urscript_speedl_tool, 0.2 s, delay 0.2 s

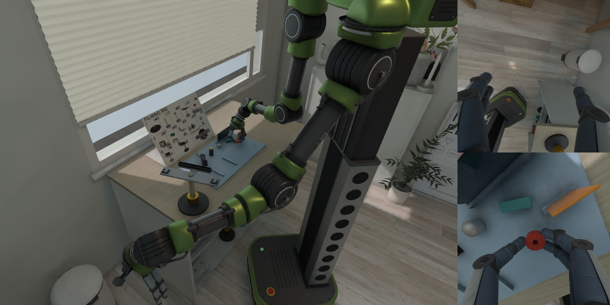R 58 953 1379, 0 100 -1, 92 1 39, 23, tips 0 -20 145, 12 20 146, -12 20 147. L -243 782 406, -9 100 -4, -84 -6 54, 126, tips 0 75 145, 12 -74 147, -12 -74 147. Base. Camera 1803, 1 60 80, 100 -1 0

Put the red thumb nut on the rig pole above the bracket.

speedl(in_tool([-0.110, -0.146, -0.091, -0.01, 0.01, -0.65]), a=5) # right
rq_move(240) # right
set_thumb([0.000, 0.008, -0.002]) # right
set_index([0.000, -0.005, -0.002]) # right
set_middle([0.000, 0.000, 0.000]) # right
speedl(in_tool([0.000, 0.000, 0.000, 0.00, 0.00, 0.00]), a=5) # left
rq_move(0) # left
set_thumb([0.000, 0.000, 0.000]) # left
set_index([0.000, 0.000, 0.000]) # left
set_middle([0.000, 0.000, 0.000]) # left
set_base([0.000, 0.000, 0.00])
